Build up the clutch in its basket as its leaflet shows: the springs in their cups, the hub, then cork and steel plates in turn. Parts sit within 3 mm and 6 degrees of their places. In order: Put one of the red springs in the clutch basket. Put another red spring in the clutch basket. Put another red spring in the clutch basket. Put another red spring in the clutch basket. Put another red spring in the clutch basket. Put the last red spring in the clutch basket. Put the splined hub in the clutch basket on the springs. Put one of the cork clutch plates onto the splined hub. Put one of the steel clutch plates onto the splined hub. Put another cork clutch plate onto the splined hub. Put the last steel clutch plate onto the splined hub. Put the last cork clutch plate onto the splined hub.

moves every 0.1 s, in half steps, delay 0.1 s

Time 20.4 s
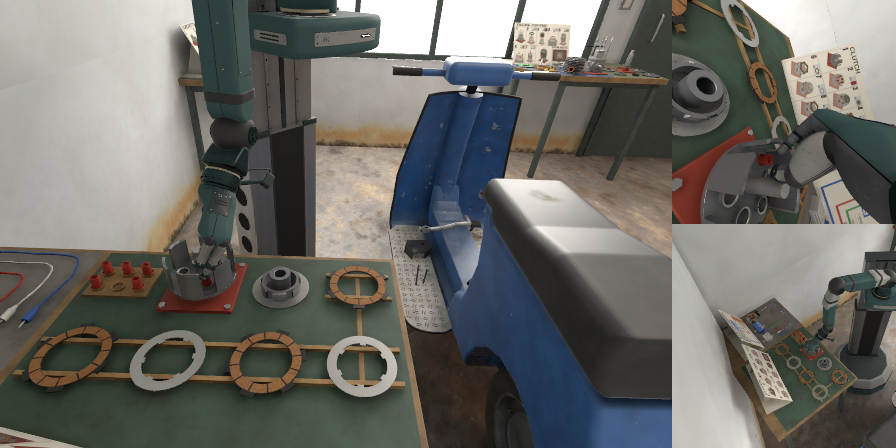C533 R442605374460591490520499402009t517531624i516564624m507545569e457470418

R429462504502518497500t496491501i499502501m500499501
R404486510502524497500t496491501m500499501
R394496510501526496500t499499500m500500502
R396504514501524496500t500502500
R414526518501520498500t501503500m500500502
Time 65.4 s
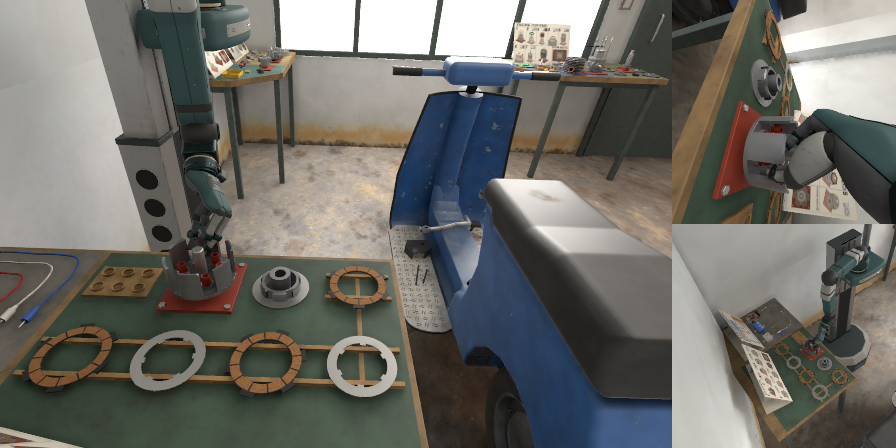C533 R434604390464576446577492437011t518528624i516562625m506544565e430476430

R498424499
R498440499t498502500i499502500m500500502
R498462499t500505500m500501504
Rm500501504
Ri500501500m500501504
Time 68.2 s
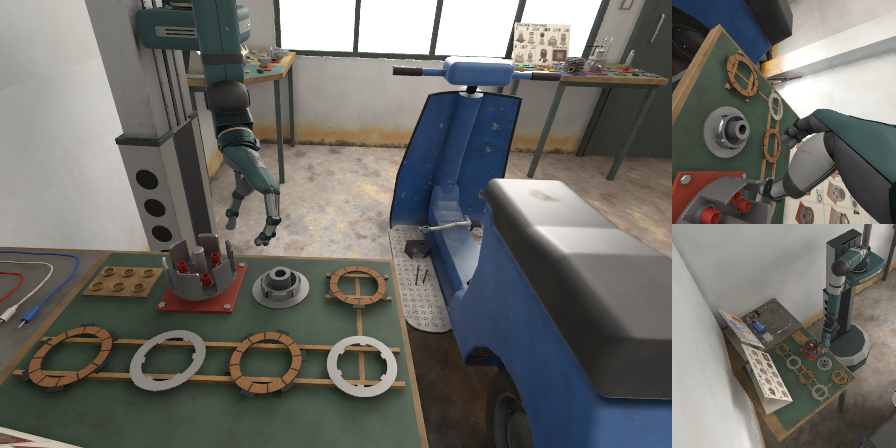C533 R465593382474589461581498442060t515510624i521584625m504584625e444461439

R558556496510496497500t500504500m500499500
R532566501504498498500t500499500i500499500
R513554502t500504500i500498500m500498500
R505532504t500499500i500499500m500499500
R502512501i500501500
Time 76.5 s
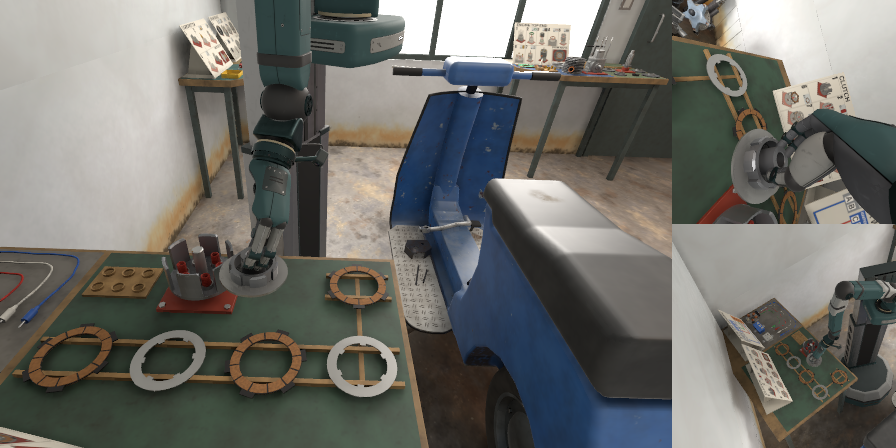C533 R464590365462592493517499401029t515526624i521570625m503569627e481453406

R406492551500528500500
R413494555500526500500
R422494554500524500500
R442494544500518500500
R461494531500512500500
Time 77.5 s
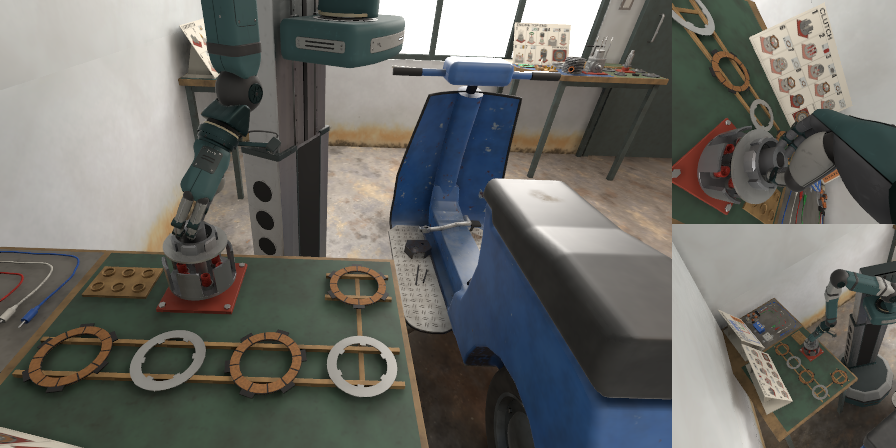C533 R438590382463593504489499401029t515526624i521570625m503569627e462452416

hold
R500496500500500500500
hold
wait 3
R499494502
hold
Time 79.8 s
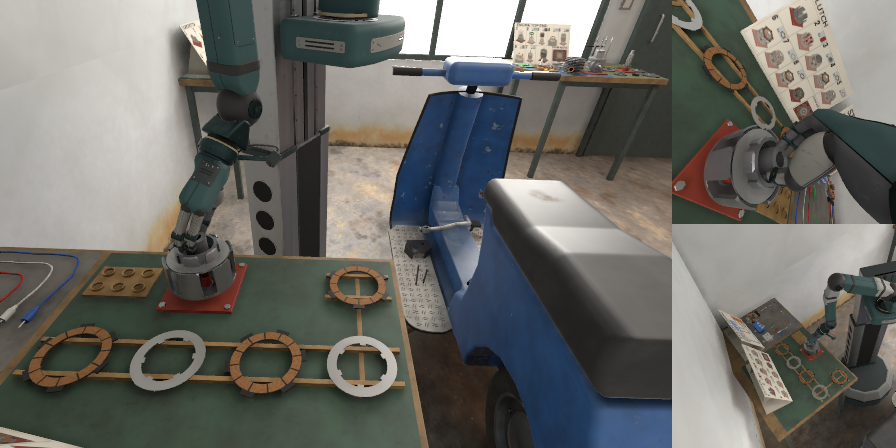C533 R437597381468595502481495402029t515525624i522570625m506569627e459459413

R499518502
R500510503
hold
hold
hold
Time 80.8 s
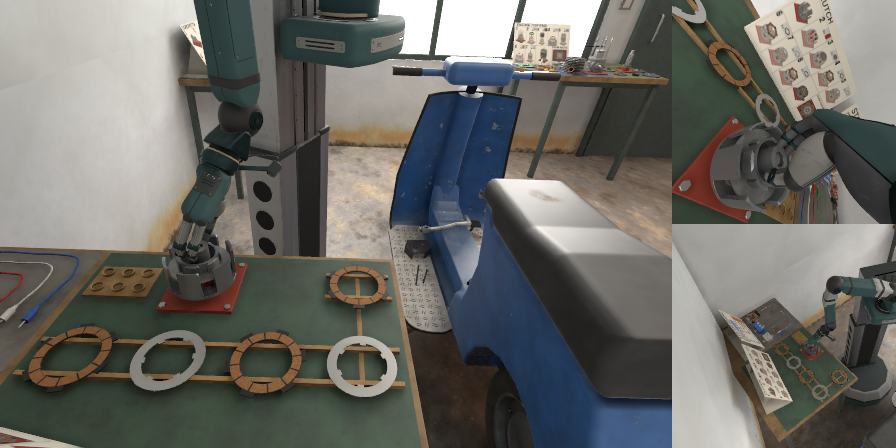C533 R437601381467595502481495402035t516522625i522573625m505571627e458463412

Rt499490500i499512500m500510499
Rt499494500i499506500m499505499
Rt500499500i499497500
hold
Rt500501500m499499500
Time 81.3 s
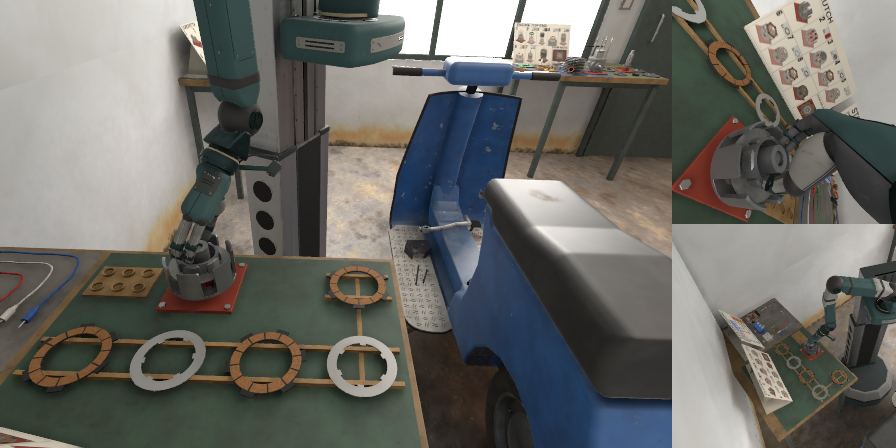C533 R437601381467595502481495402050t515514624i521579625m505579626e458463412

Ri500499500
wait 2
R500480500
R500460500
R502454501
R500460500
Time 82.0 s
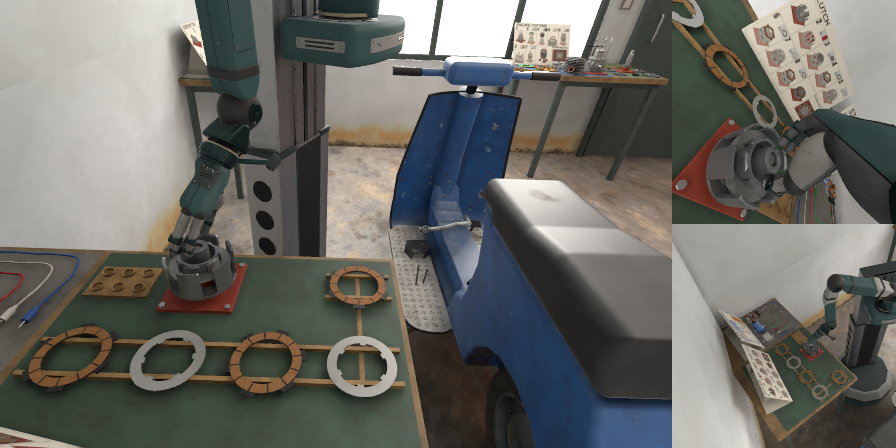C533 R437595381467595502481495402048t515515624i521578625m504579626e460456414

R500478500
R500494500
hold
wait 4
Ri500502500m500499499
Rt500494501i499508501m500489495
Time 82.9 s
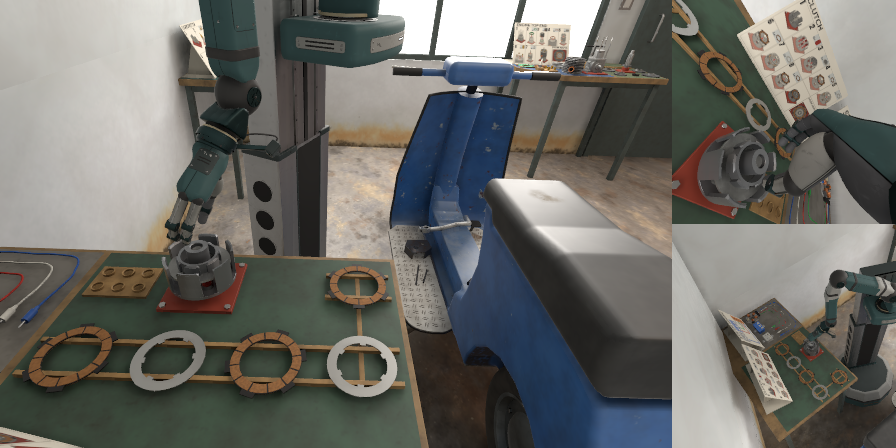C533 R437591381467595502481495402049t515515624i521579625m504578625e460453415

Rt500484501i497517501m501474480
Rt500477499i495523499m502468462
Rt500479498i495517498m502478457
Ri497510497
Rm500499488
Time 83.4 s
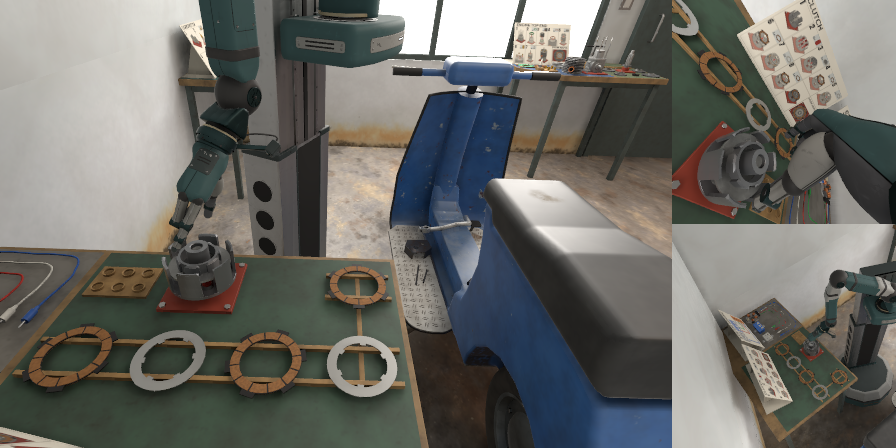C533 R437591381467595502481495402069t515490624i516604624m506544579e460453415

Rm500500496
hold
hold
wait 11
R486498485498508493500t500514501i500484501
R471500468495518486500t500516501i500482498
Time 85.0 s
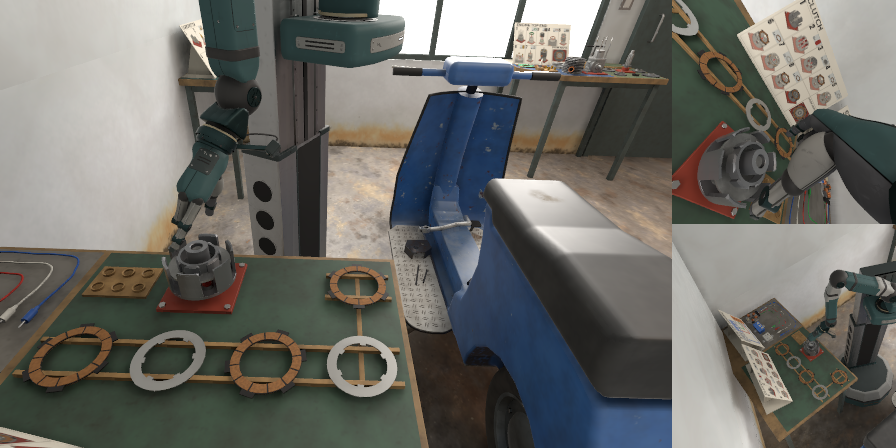C533 R436591380469595502478495403067t515491624i515602624m506544575e460453416

R453500449490530480500t500514499i500485495
R440500434486540472500t500510493i501486483
R430502427486544469500t501511486i501489486
R427502424483546470500t501510485i501490490
R427504424483546470500t501511488i501492497
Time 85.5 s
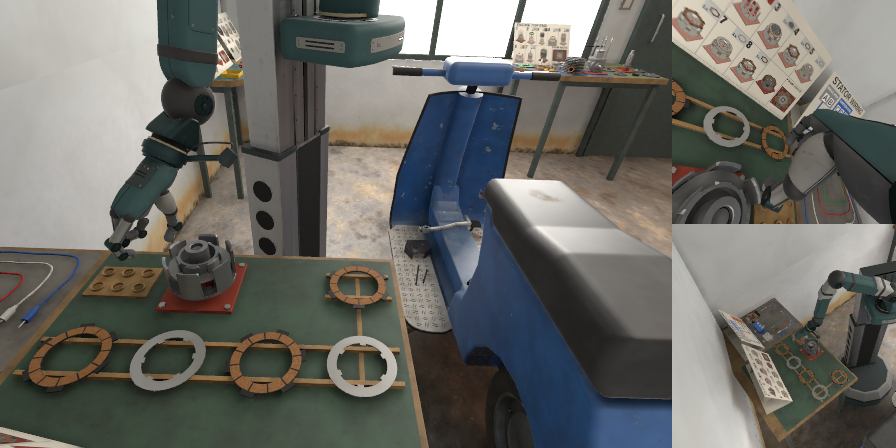C533 R421592362495600497443494418031t516513612i517576608m506544575e456459416

R429514428485544471500t500511494i500495499
R444546445487534478500t499501500i500498499
R464578465491522486500t500506498i501492497m500500497
R482594484495510494500t500501499i500499500m500499500
R494594498t501503499i500500501
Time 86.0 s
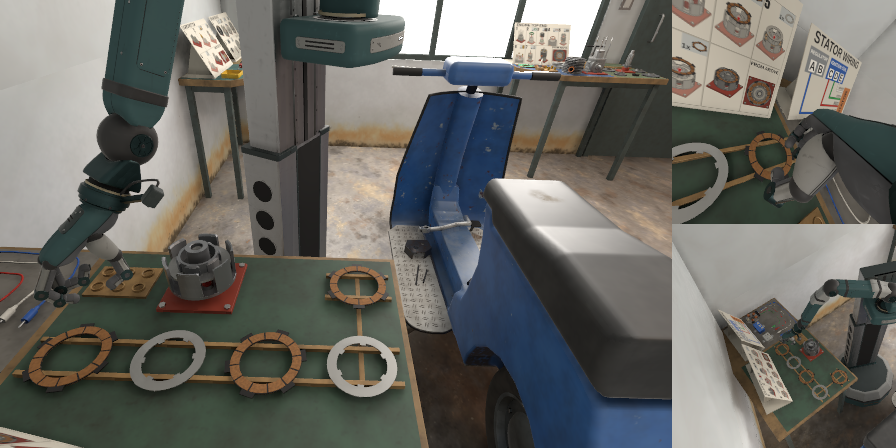C533 R409607348512598487422501437017t516523606i517567606m506544573e450479412

R499576504499500502500i500500501m500500501
R500550503i500501501
R499524502
hold
R502502501
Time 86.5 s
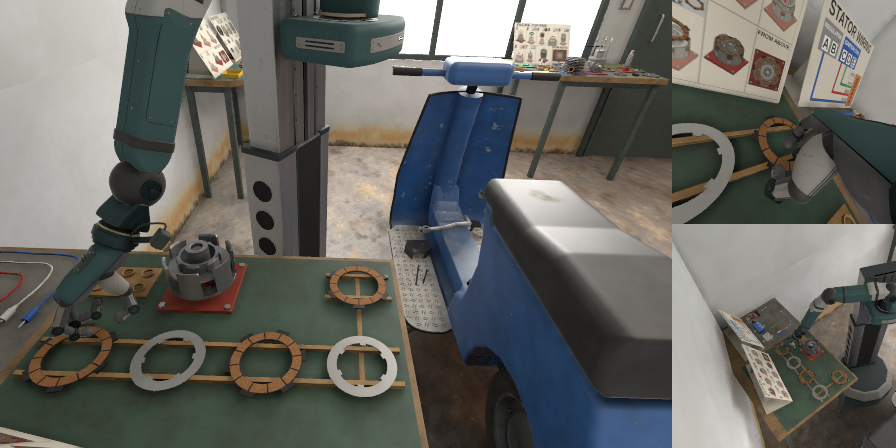C533 R409618349511598487422500437018t517524606i517570608m506544574e450491411

R502500501
hold
hold
hold
R500512500
R500524500
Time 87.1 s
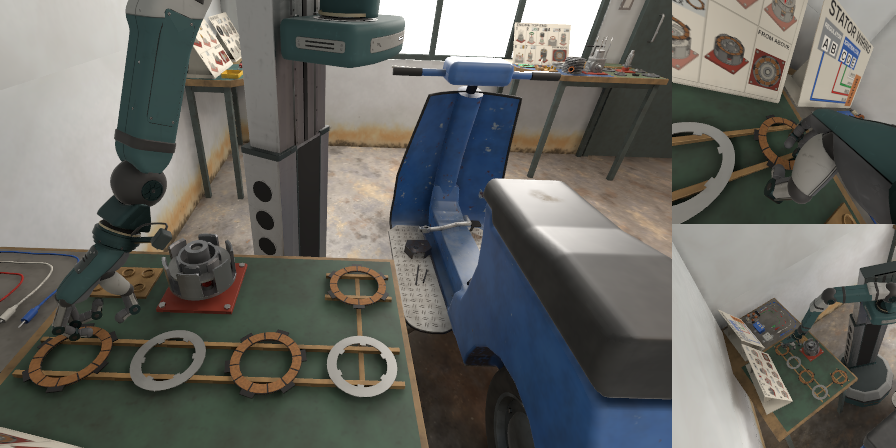C533 R409619349511598487422500437018t517524606i517570608m506544574e450492411

R500528500
R502524501
R508514506
R515506514
R516500515499498502500
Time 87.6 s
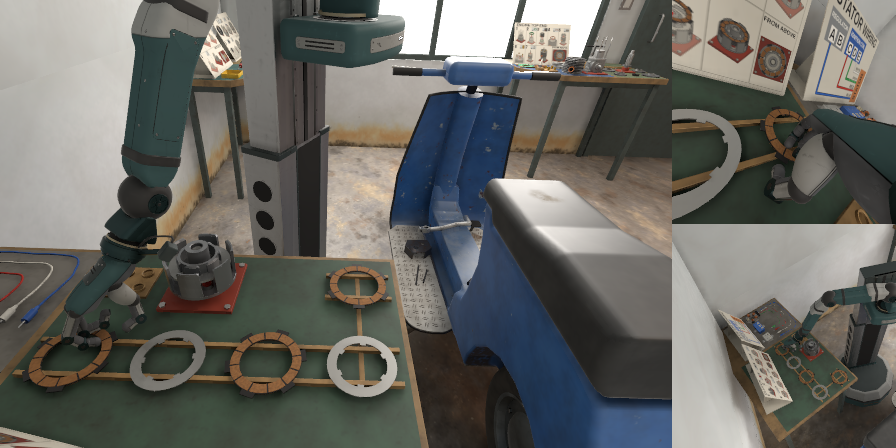C533 R410625350511598486422500437018t517524606i517570608m506544574e450496411

R519500515
R519500515
R518500513
R510504507i500500499
R501508498
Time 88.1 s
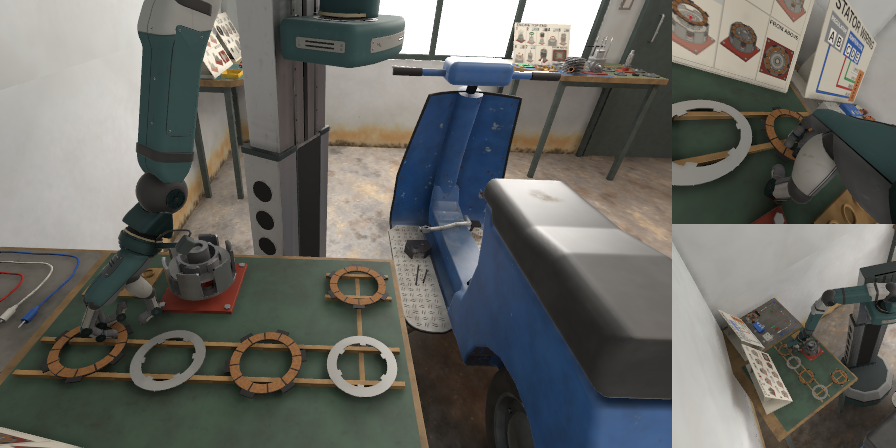C533 R414625354511598486423499436018t517524606i517570608m506544574e450493411

R498508496
R498506499
Ri499501502
hold
Rt501505500i500497502
hold
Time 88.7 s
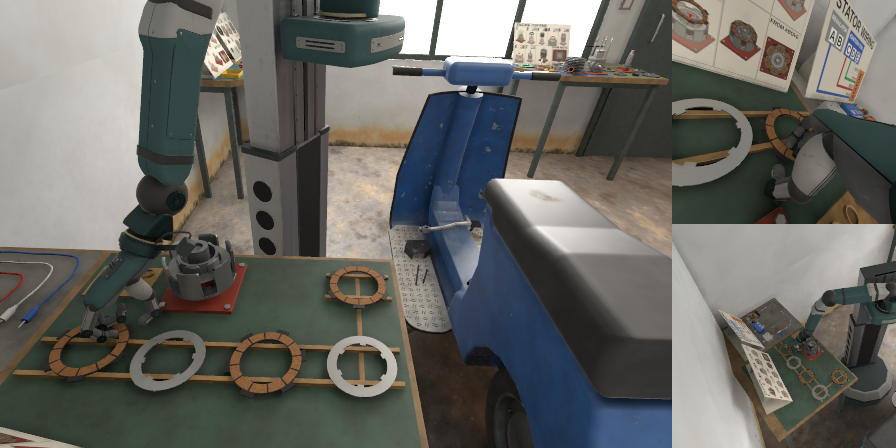C533 R414625353510598486423499436016t517524606i517568606m506544574e450494411

Ri500496501
Rt500503500i500496501
hold
Rt500502500i501496501
Rt500502500i501496501
Rt500502500i500498501
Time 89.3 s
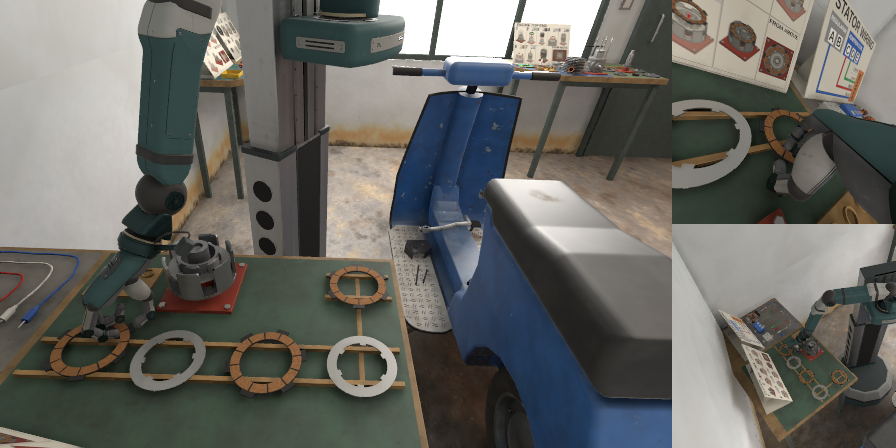C533 R414625353511598486423499436008t518530607i518563608m506544574e450494411

Rt500500499i500499499
Rt500501498i500497498m500500498
Rm500500497
Rt500503499i500496499m500500497
Rm500500497
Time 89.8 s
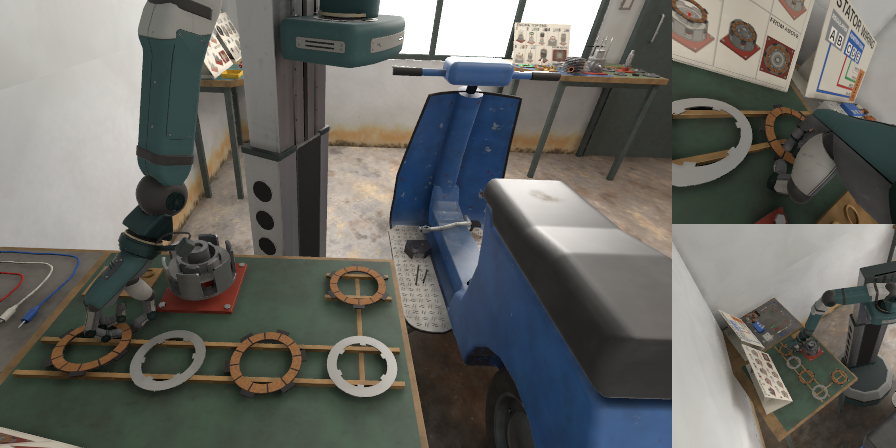C533 R414626353511598486423499436007t518531606i518562607m506544572e450495411

Rt501504499i501496499m500500497
Rt501505498i501495498m500500497
Rt500506498i501494498m500500497
hold
Ri501493498m500500497
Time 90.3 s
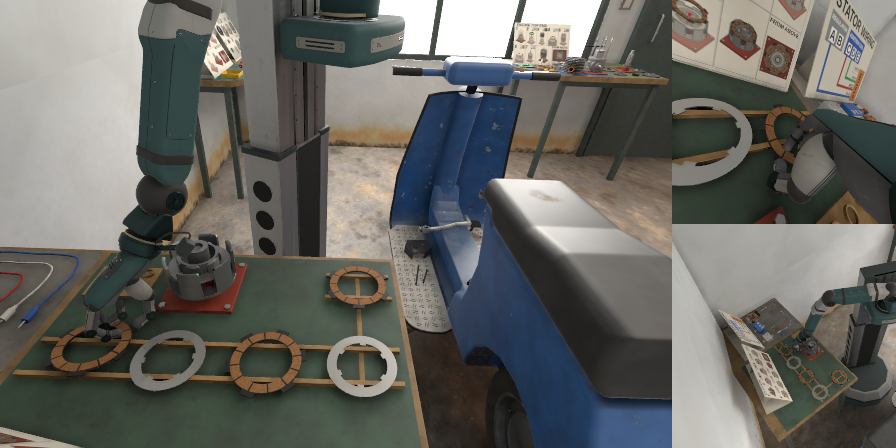C533 R414625353511598486423499436007t518531606i518562607m506544567e450494411

hold
Rm500500497
R503502500
R503500500
Rt501506497m500501499
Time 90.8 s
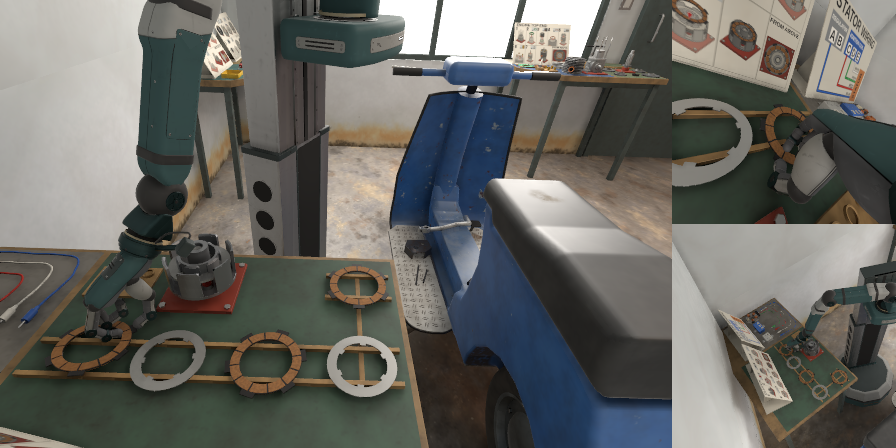C533 R414625353511598486423499436006t518531607i518562608m506544564e450494411

R500498500
R500494500
R500488500
R500480500
R500476500
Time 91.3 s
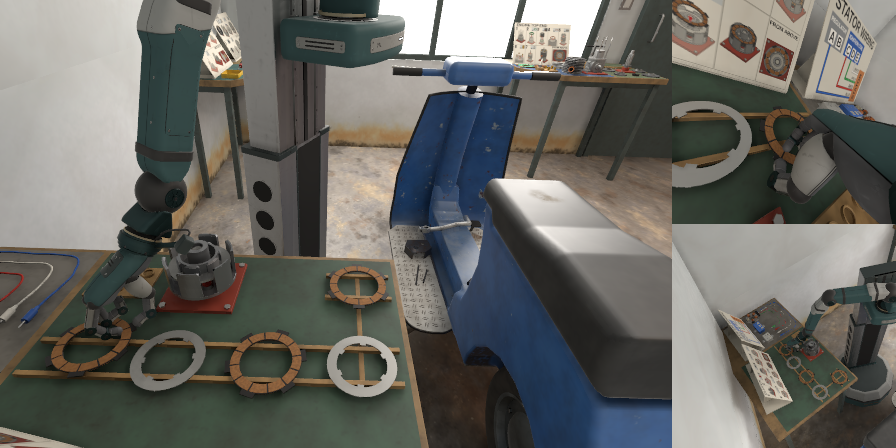C533 R414624353511598486423499436007t518531606i518562608m506545563e450493411

R500476500
R500478500
R500486500
hold
hold
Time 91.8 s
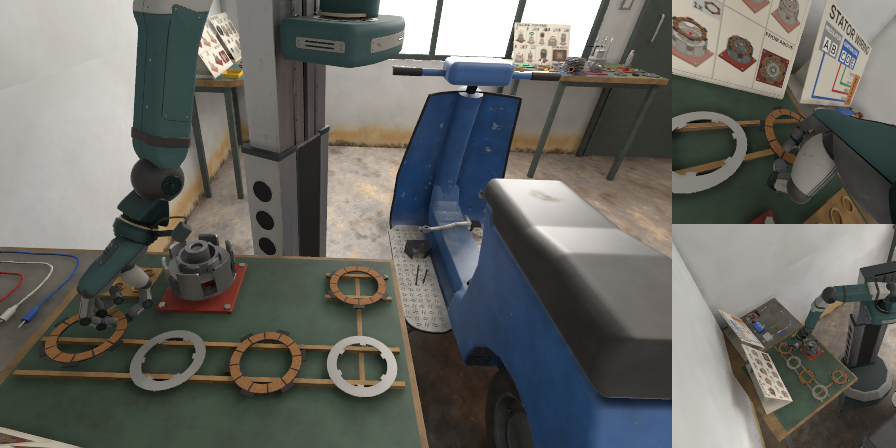C533 R414619353511598486423500436007t518531606i518562608m506545563e450487411

hold
hold
R500482500
R500462500
R500442500
R502430501
